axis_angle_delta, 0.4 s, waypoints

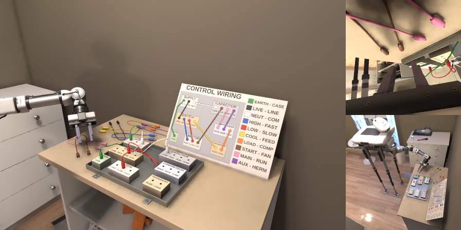R 649 -49 66, -42 -62 -66, 82 -57 0, 36. Base. Camera 90 -835 560, 78 49 -39, 53 -85 1

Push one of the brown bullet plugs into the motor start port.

position: 0.2 -0.2 -5.1; rotation: -0.74 0.62 0.28 1.6
base: 0.0 0.0 0.0
